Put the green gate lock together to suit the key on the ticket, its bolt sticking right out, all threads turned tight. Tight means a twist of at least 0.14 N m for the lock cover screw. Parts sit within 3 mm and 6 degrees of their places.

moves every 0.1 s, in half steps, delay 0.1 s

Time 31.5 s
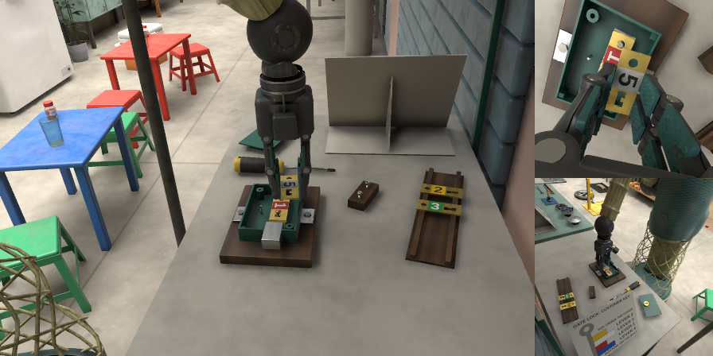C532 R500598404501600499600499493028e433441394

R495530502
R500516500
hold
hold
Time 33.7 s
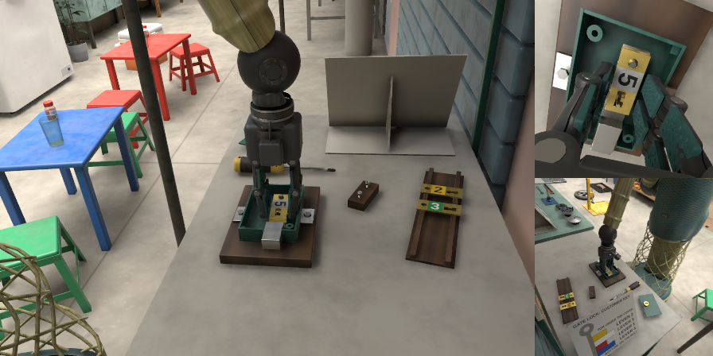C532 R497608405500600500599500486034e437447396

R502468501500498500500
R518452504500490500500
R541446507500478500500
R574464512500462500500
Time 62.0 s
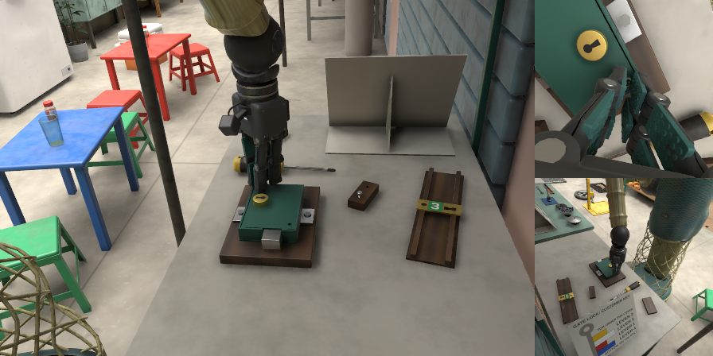C532 R492604420500600501452499588008e451453358

R503502490496608498500e468472573
R500504491496606498500
R499504493498604499500
R500502496498570499500
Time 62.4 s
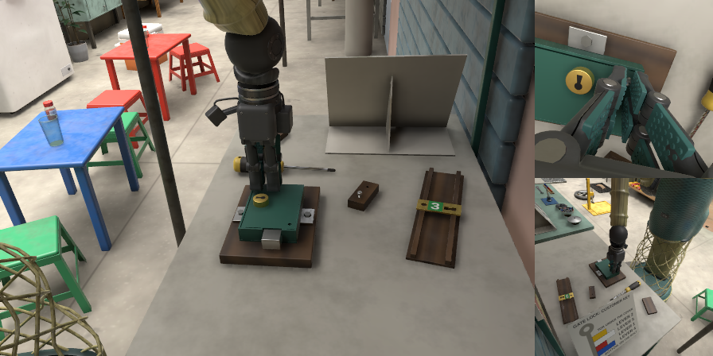C532 R492604418500600501530500595008e445447371

R500502500498528499500
hold
hold
R501502507500456500510
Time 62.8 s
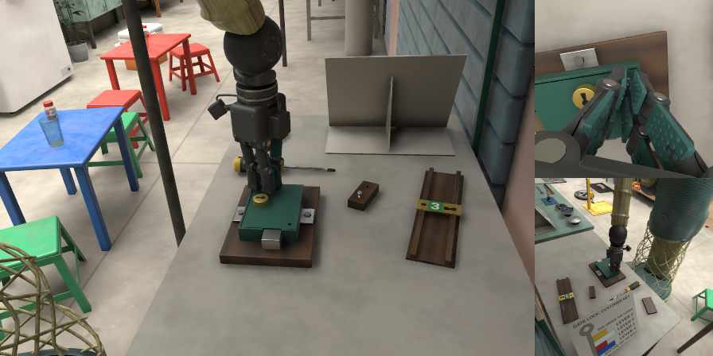C532 R492604417500600500558500581008e442445378

R501502512500410500508
R501502512503394499500e532522436
R500500509503394499500e534526427
R498498508500394500500e532530431
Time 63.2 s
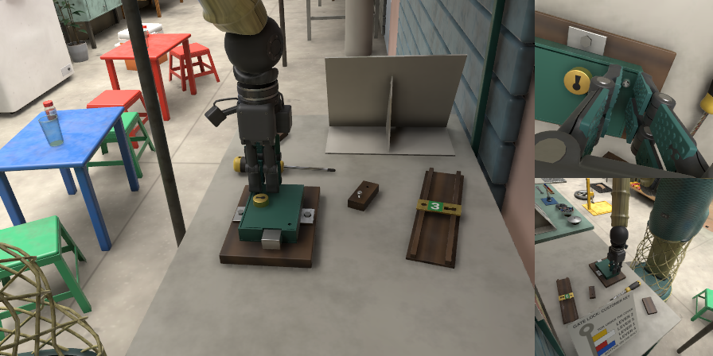C532 R492604419500600500508500600016e446448369

R496500509500394500500e531532433
R494502508502394501500
R493500505502394501500
R491500504500394500500e525538441
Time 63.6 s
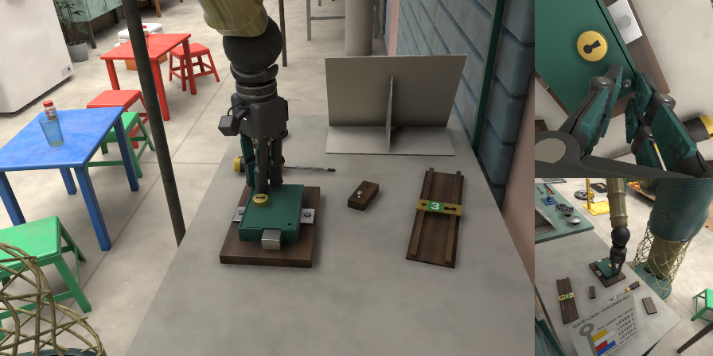C532 R491604421500600500433500575016e453455354

R491500504500394500500e525540441
R490500502502396501500e522540446
R491500500502394501500e519538449
R490500497502394501500e518540451
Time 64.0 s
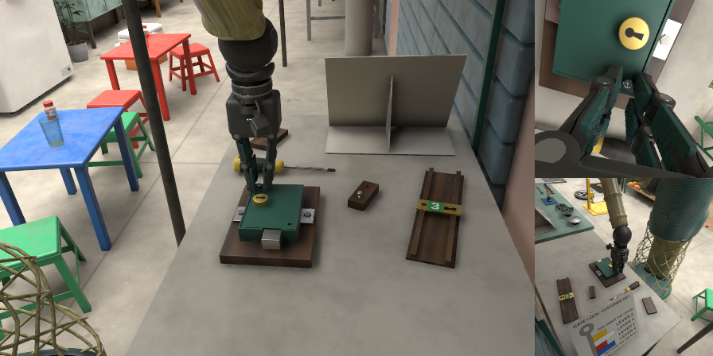C532 R490604421500600500400500504016e458463342

R491500496500394500500e516540454
R494500495500394500500e512538457
R494502495502394501500e512538459
R495500493502396501500e509534460
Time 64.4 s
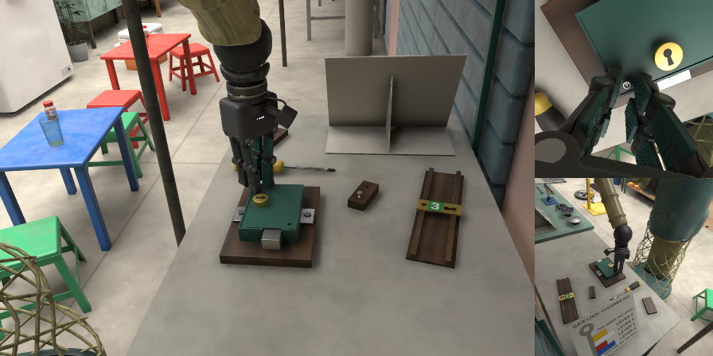C532 R488604421500600500429500429016e461472331

R496500491500396500500e508532466
R497500492500396500500e507532468
R499500493502398501500
R502500492502398501500e505530471
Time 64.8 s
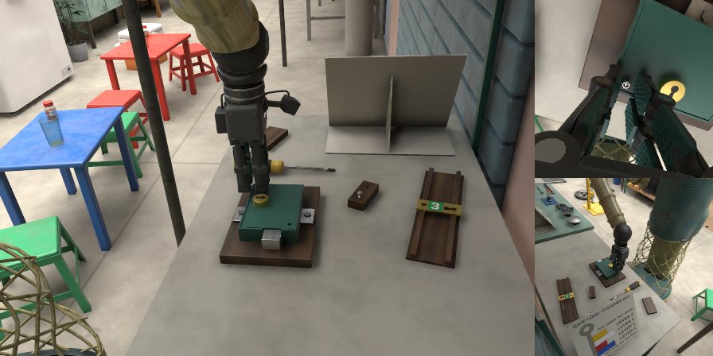C532 R487604419500600500511500401016e462481322

R504500493500402500500e506530474
R504500496500434500500
R500502500500476500484
R499502502500496500500
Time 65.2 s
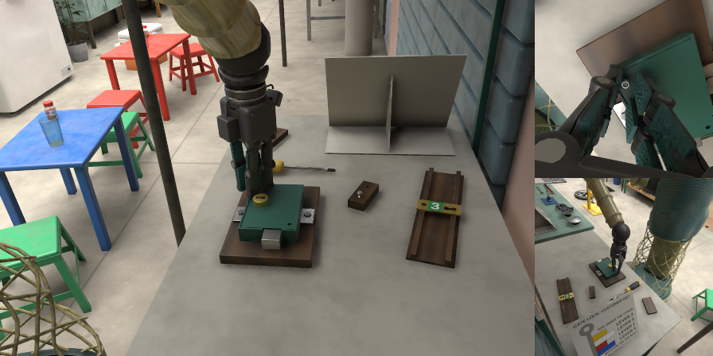C532 R488604417500600500563500422016e463485318

hold
hold
R500498500500504500500
R499498502500536500500
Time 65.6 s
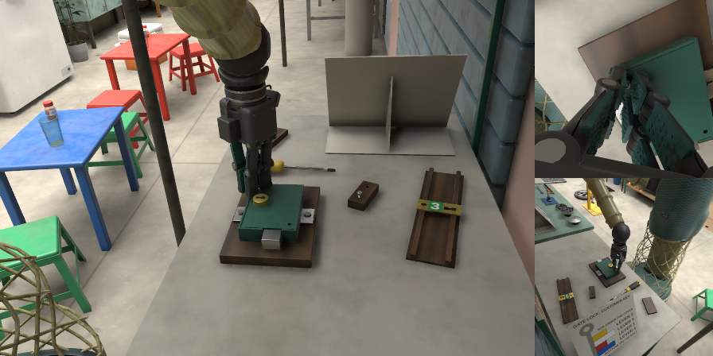C532 R487605417500600500564500423008e463485318

R497498505500576500500e496480518
R498498508498596499500
R498498508498600499500e495472529
R500498509498602499500e496474527
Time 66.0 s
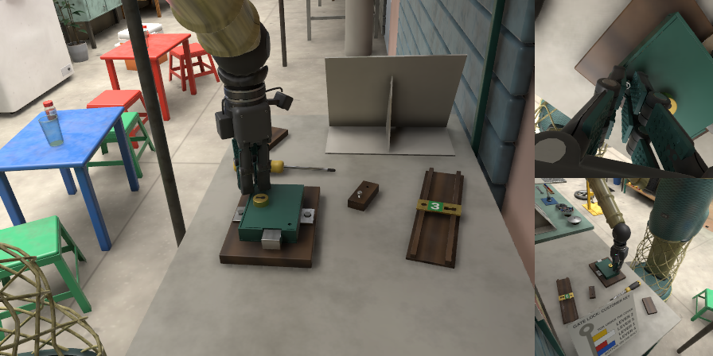C532 R487605419500600500513500401008e462479323

R502500510498606499500e495470533
R504500509498606499500e492466534
R505498507498606499500e490464538
R507498508499606497500e487462540
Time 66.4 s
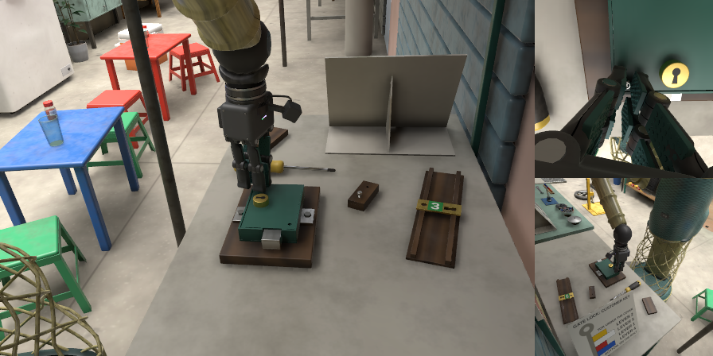C532 R487605420499600500438499422008e461473331

R508498506499606497500
R509498504498606499500
R510498503498606499500e482458549
R511498501499608497500e482460549
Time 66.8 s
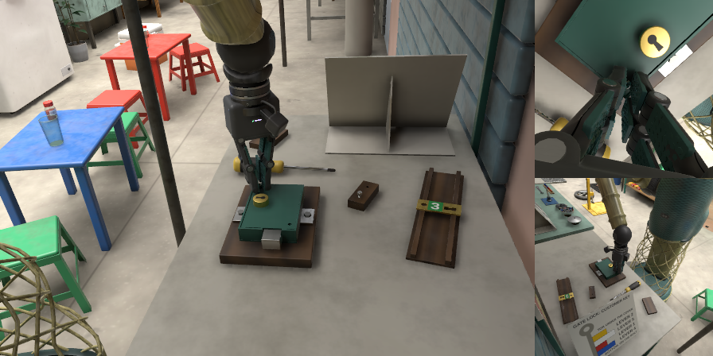C532 R489605421499600500402499481008e459467338

R509498500499606497500e480458555
R510498498498604499500e475458559
R509498496498606499500e473460563
R507498495496606498500e470460565
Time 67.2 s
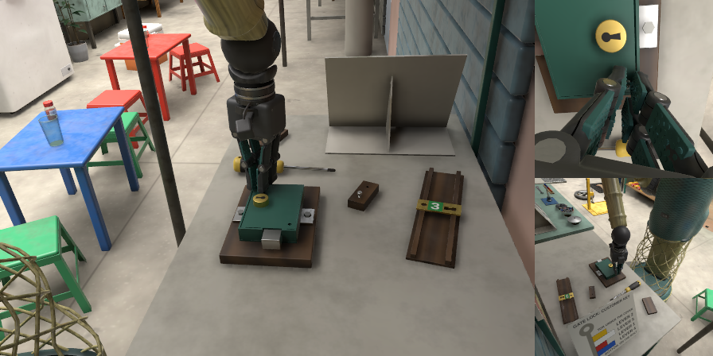C532 R491605421499600501419499558008e455458349

R505498494496606498500e468462569
R504498493498606499500e468464569
R502498492498606499500e468466569
R499498493498606499500e467472571
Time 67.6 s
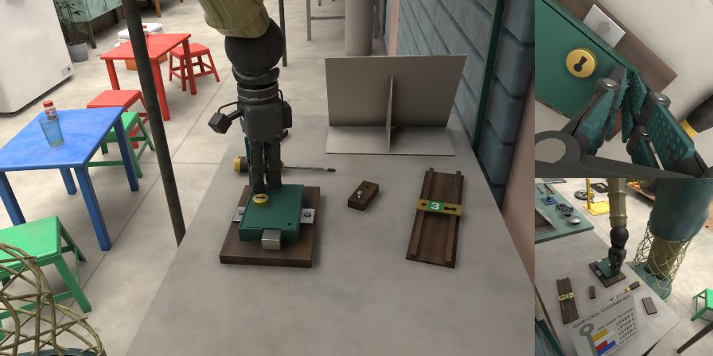C532 R492605419499600501487499599008e449451362

R497498492498606499500
R497498496498578499500
R498498499498534499500
hold
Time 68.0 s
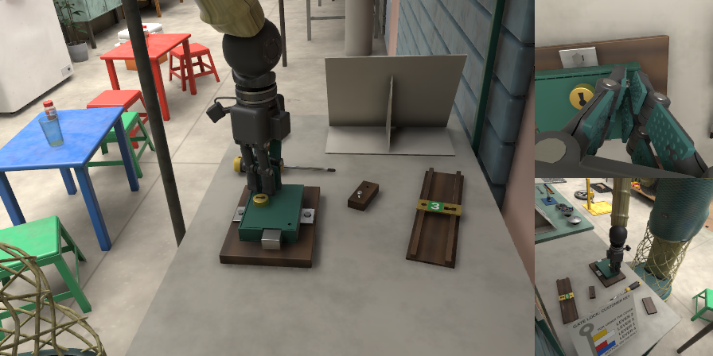C532 R491605417500600500558499582008e442445377

R501498503500500500500
R501498503500500500510
R502498505500472500508
R503498508500426500500e524516447
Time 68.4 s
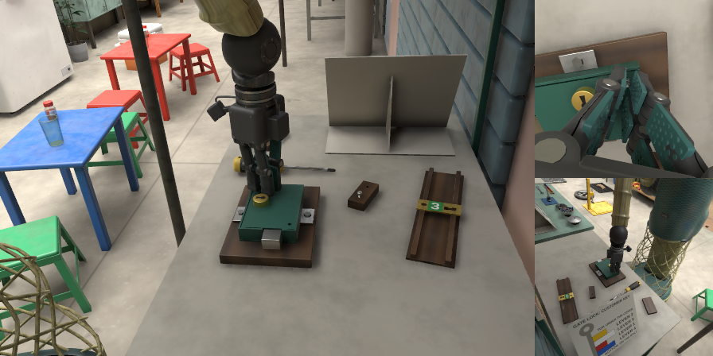C532 R491605417500600500559500581009e442445378

R501500507501400503500
R502500505502392501500
R498500508500394500500
R495498511500394500500e532532436
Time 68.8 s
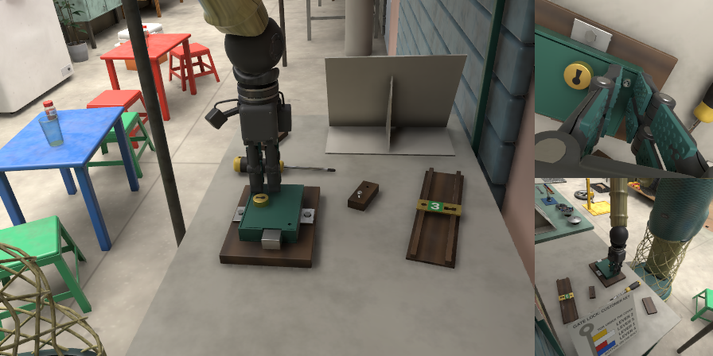C532 R492605419500600500496500600016e448450365

R496500509502394501500e533538429
R496502504502396501500e529538436
R494502504500396500500
R490498506500394500500e523538445
